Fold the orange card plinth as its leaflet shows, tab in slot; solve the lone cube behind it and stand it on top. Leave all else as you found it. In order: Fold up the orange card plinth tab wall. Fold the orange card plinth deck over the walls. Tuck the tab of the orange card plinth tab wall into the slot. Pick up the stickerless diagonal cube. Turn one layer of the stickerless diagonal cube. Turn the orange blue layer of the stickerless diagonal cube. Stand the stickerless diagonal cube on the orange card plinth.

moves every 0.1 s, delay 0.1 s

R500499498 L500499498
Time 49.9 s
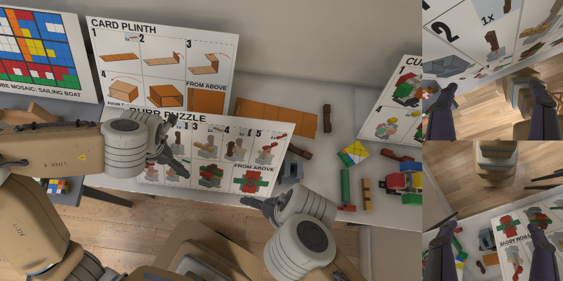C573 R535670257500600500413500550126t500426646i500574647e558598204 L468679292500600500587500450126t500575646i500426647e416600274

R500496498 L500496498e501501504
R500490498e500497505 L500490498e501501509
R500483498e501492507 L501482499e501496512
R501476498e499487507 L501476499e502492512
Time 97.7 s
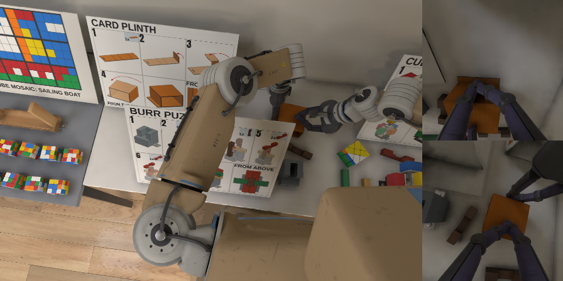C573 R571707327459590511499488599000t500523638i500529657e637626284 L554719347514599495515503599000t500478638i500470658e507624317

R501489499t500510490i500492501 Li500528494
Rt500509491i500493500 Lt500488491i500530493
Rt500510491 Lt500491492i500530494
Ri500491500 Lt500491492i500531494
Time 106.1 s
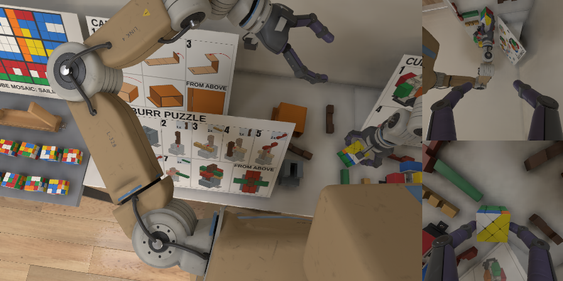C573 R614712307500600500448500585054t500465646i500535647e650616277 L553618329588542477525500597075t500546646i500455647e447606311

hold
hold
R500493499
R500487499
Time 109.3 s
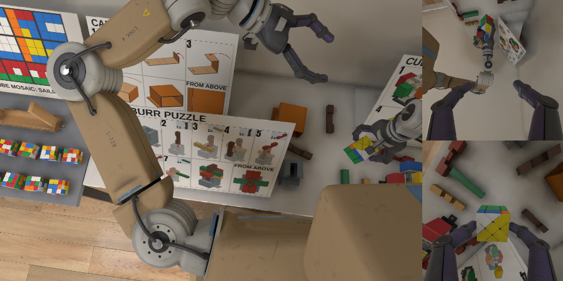C573 R614700307500600500448500585054t500464646i500535647e651608275 L553618329588542477525500597075t500546646i500455647e447606311

hold
hold
hold
R498493499502495500500
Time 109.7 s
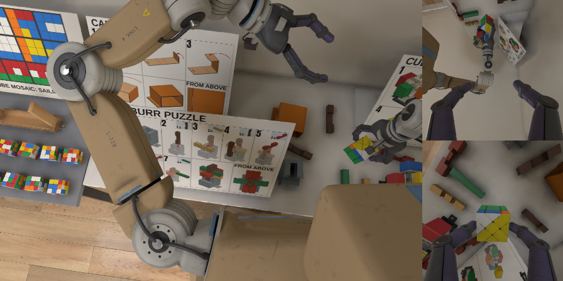C573 R614700307500600500448500585054t500464646i500535647e651608275 L553618329588542477525500597075t500546646i500455647e447606311

R495486501503489501500
R492479502504483501500
R490474503505479501500
R488470504506475501500
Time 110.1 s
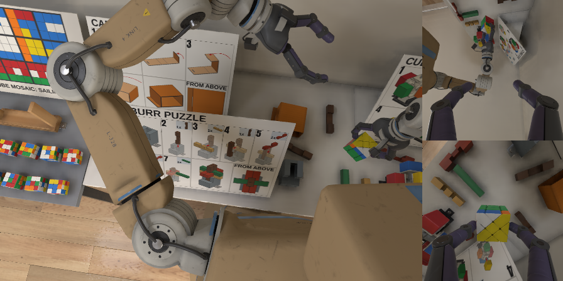C573 R611694308499600504433496574054t500464646i500535647e651604274 L554618329588542477525500597075t500546646i500455647e447606311

R487468505506473501500
R487467505506472501500
R487466505507472501500e498479491
R487466505507472501500e498480490
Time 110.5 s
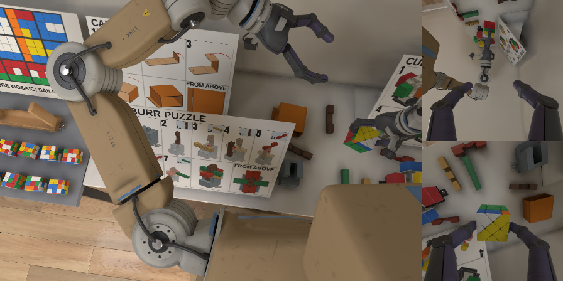C573 R606681311494599512410490543054t500464646i500535647e651597271 L553618330588542477525500597075t500546646i500455647e447606311

R487467505507472501500e499482490
R488467505506472501500
R487467505506472501500
R487467505507472501500
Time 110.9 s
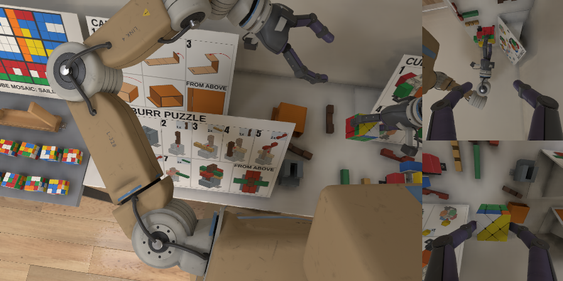C573 R600668314487598518401486504054t500464646i500535647e650589267 L553618329588542477525500597075t500546646i500455647e447606311

R488468505507472502500
R488466506507471502500
R488467505507472501500
R487467505507472501500
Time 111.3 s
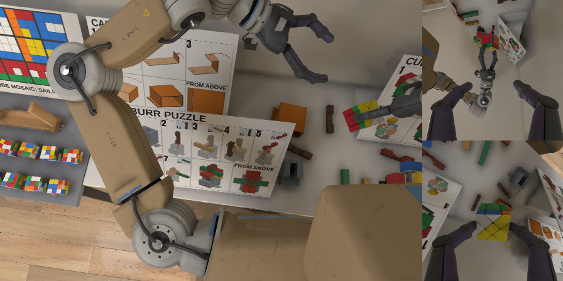C573 R595655316478595520408486463054t500464646i500535647e650584264 L554618329588542477525500597075t500546646i500455647e447606311

R487468505506472501500e489487495 L501499498
R487467506507471501500e487486495 L504500497
R487467506507472501500e485487496 L507502496
R487467505507473501500 L511504496
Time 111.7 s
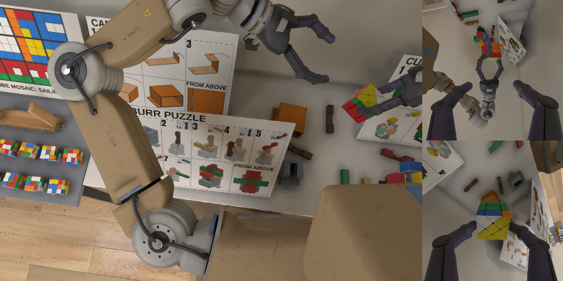C573 R589642319469593518430491429054t500464646i500535647e646578261 L554619329588542477525500597075t500546646i500455647e447606311

R487467505507472501500 L514505496
R489470505506474501500 L514504495
R491475504505478501500 L511503495
R493480503504483501500 L508503496
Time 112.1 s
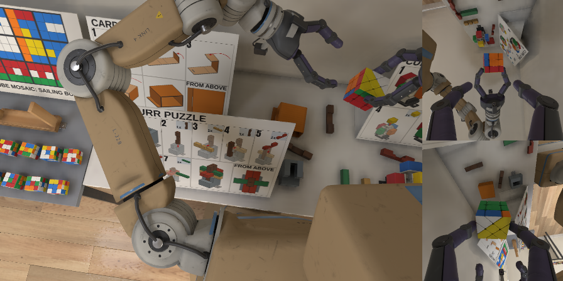C573 R584629322462592513461497408054t500464646i500535647e638573260 L559621328588542477525500597075t500546646i500455647e450607312

R495486501503489501500 L505502497
R498492500502494501500 L503500498
R500497499 L502499498
hold
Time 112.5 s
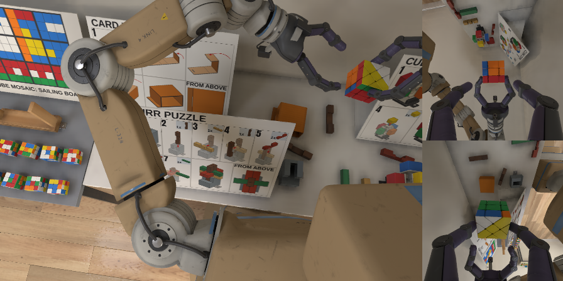C573 R582625323459591510475500403054t500464646i500535647e633571260 L561622328588542477525500597075t500546646i500455647e452608313

hold
hold
hold
hold
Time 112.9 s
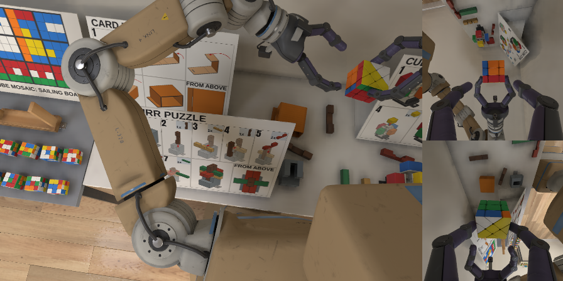C573 R582625323459591511475500403054t500464646i500535647e633571260 L561622327588542477525500597075t500546646i500455647e452608313

hold
hold
hold
hold
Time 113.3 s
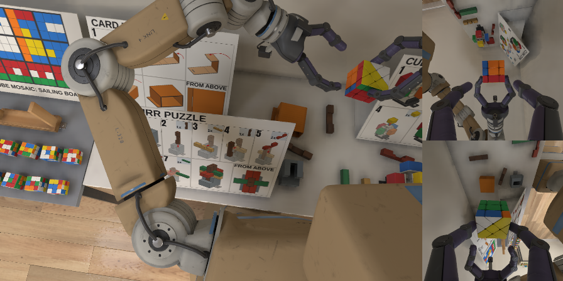C573 R582625323459591511475500403054t500464646i500535647e633571260 L561622327588542477525500597075t500546646i500455647e452608313

hold
hold
hold
hold
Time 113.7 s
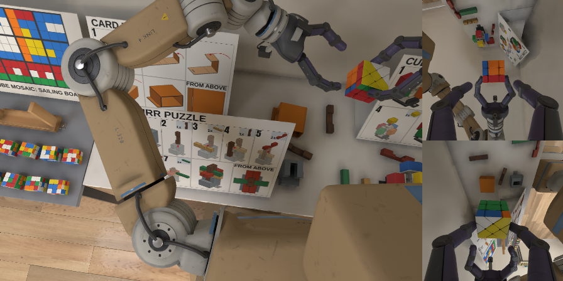C573 R582625323459591511475500403054t500464646i500535647e633571260 L561622327588542477525500597075t500546646i500455647e452608313

hold
hold
hold
hold
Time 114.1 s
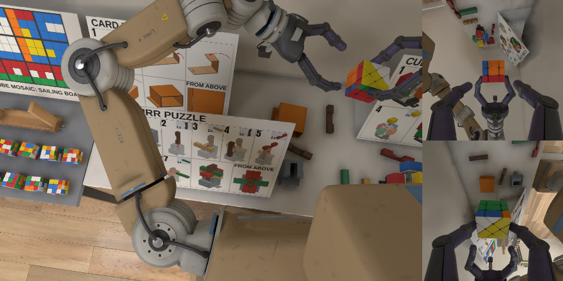C573 R582625323459591511475500403054t500464646i500535647e633571260 L561622327588542477525500597075t500546646i500455647e452608313

hold
hold
hold
hold
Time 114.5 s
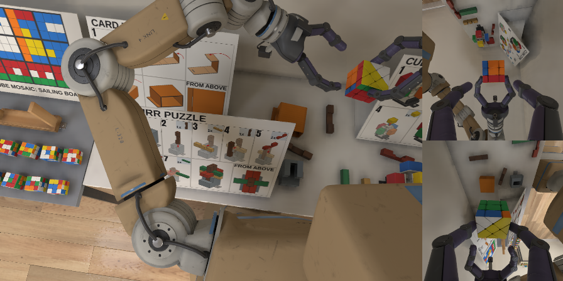C573 R582625323459591511475500403054t500464646i500535647e633571260 L561622327588542477525500597075t500546646i500455647e452608313

hold
hold
hold
hold
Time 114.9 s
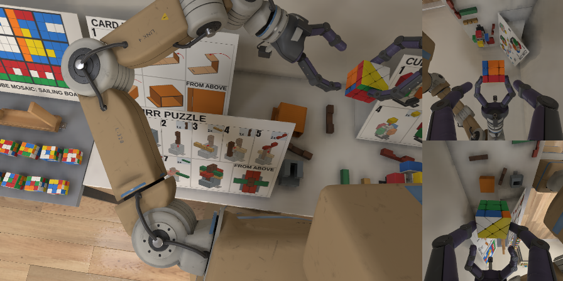C573 R582625323459591511475500403054t500464646i500535647e633571260 L561622327588542477525500597075t500546646i500455647e452608313

hold
hold
hold
hold
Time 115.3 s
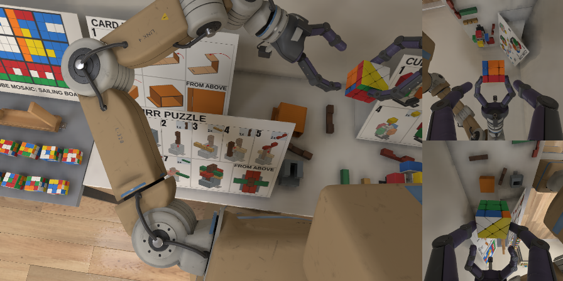C573 R582625323459591511475500403054t500464646i500535647e633571260 L561622327588542477525500597075t500546646i500455647e452608313

hold
hold
hold
hold
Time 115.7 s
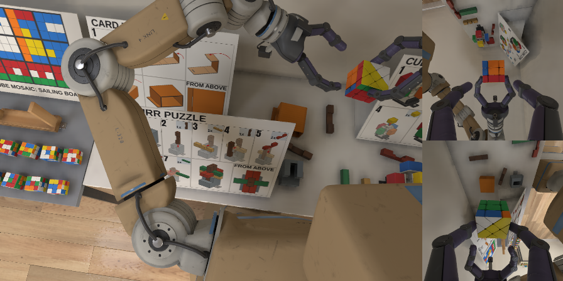C573 R582625323459591511475500403054t500464646i500535647e633571260 L561622327588542477525500597075t500546646i500455647e452608313

hold
hold
hold
hold
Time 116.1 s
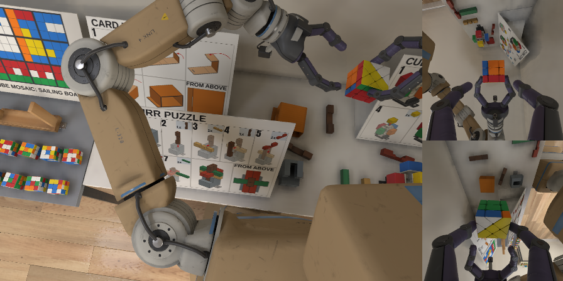C573 R582625323459591511475500403054t500464646i500535647e633571260 L561622327588542477525500597075t500546646i500455647e452608313

hold
hold
hold
hold
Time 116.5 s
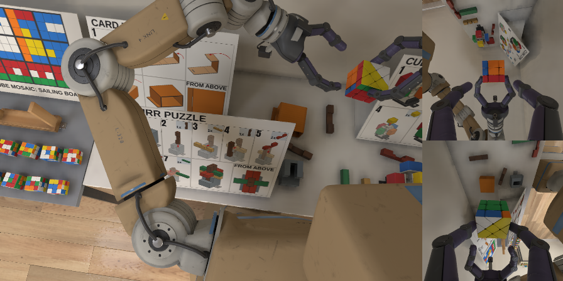C573 R582625323459591511475500403054t500464646i500535647e633571260 L561622327588542477525500597075t500546646i500455647e452608313

hold
hold
hold
hold
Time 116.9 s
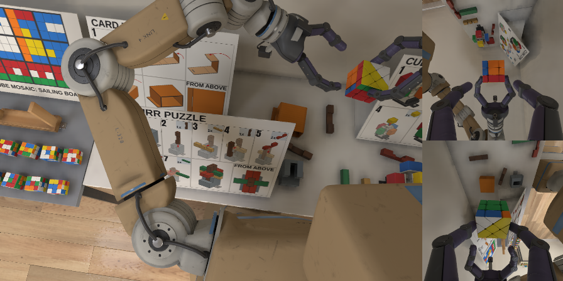C573 R582625323459591511475500403054t500464646i500535647e633571260 L561622327588542477525500597075t500546646i500455647e452608313

hold
hold
hold
hold
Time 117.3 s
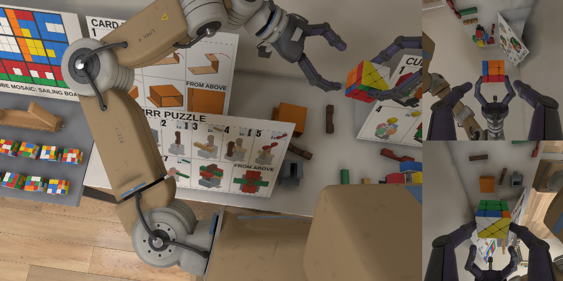C573 R582625323459591511475500403054t500464646i500535647e633571260 L561622327588542477525500597075t500546646i500455647e452608313

R505500496 L507502496500500497500
R510503493 L514506493499500495500e505509504
R517505490 L521511491498500493500
R520506488 L524512491498500491500
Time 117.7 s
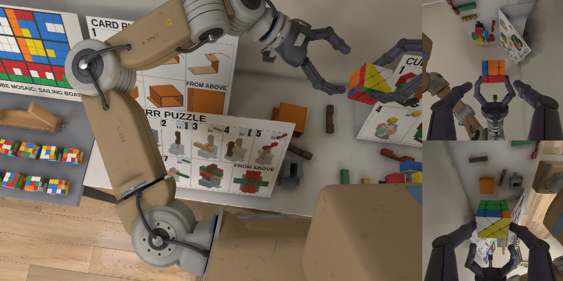C573 R584626321459591511475500403054t500464646i500535647e636571259 L565624326589538477525500597075t500546646i500455647e452610314

R519506489 L525513490498500490500
R514504491 L524512490498500490500
R507502494 L524512490498500490500
L524512490498500491500
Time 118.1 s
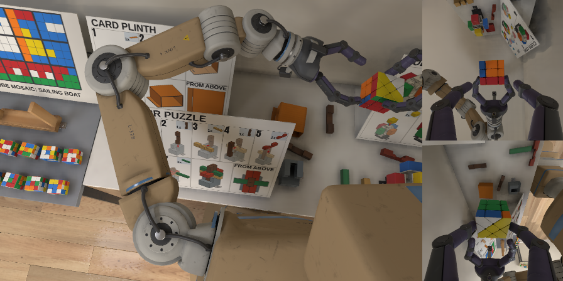C573 R591628318459590511475500403054t500464646i500535647e643572256 L575629323593525475526500597075t500546646i500455647e456618317

R500499498 L521511491498499492500
L518510492498499493500
L514507494498500494500
L510504495499500496500
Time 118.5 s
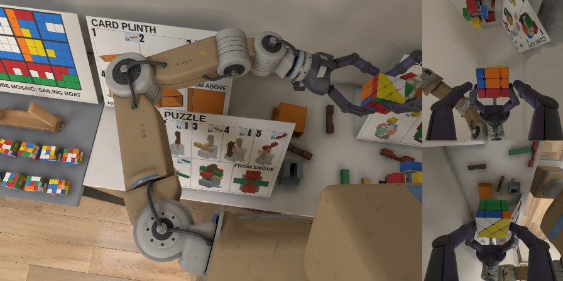C573 R591629318459591511475500403054t500464646i500535647e644572256 L583634320596515475525500597075t500546646i500455647e461627319

L505502497
L501500498500500499500
hold
hold
